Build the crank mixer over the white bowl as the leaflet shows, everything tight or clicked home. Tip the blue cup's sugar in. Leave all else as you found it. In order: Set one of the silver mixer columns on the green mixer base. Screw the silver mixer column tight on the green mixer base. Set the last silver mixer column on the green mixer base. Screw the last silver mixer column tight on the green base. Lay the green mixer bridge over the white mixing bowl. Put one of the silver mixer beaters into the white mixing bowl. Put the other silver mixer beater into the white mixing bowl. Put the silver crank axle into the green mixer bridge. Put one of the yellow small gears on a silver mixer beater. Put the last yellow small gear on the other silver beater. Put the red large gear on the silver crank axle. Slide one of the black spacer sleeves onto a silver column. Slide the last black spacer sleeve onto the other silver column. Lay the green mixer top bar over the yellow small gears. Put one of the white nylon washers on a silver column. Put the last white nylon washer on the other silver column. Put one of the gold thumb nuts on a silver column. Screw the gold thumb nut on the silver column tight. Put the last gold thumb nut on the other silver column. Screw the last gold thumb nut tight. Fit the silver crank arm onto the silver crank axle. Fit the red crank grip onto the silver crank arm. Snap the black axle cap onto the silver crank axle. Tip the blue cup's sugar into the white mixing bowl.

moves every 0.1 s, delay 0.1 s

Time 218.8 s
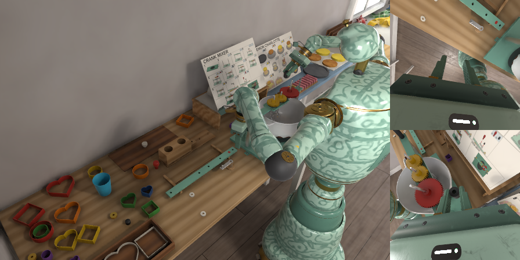C540 R627714625437573474461499592021e732669624 L546708475500600500552500585040e565667407

R544485489499494500500
R541497490499495499500
R531504493499496499500
R519506495500497500500
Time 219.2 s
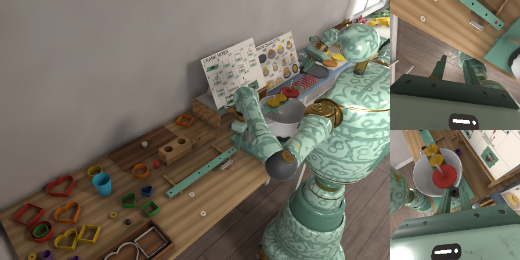C540 R644707621438573470456499590021e748671614 L546708475500600500552500585040e565667407

R509504498
hold
R500500500
hold
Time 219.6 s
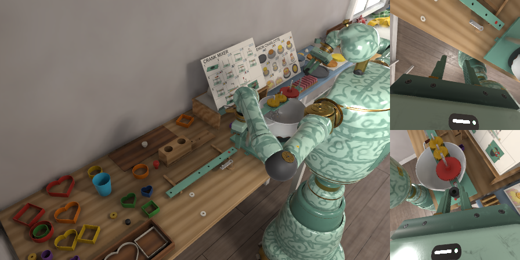C540 R651708620440573468453500588021e751672611 L546708475500600500552500585040e565667407

hold
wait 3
R494500497
R488500494
R484501492
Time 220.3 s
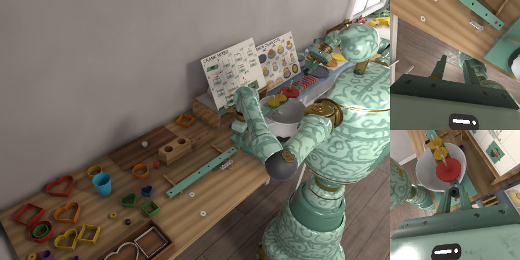C540 R649709619440573468453500588021e750671612 L546708475500600500552500585040e565667407

R484502492
R489504495
R495505497
R499504499
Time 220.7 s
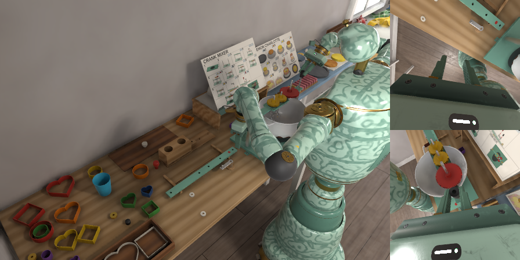C540 R643710616440573468453500588021e746671615 L546708475500600500552500585040e565667407

hold
hold
hold
R501502499
R501505499
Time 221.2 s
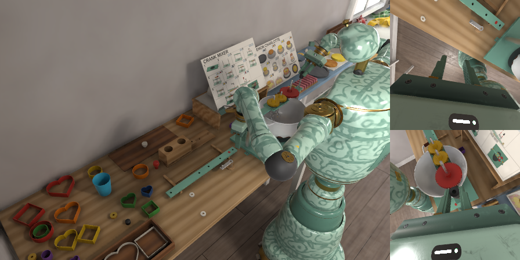C540 R643711616440573468453500588021e746671615 L546708475500600500552500585040e565667407

R500504500
hold
hold
hold
R501503500
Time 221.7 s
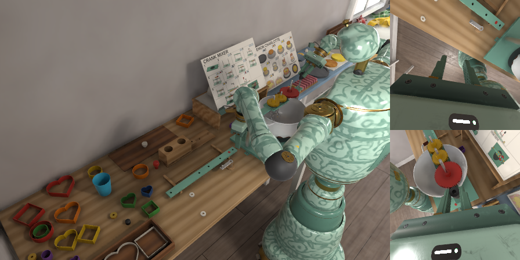C540 R643712616440573468453500588021e746671615 L546708475500600500552500585040e565667407

R500506500
R500507500
R500507500
R500506501
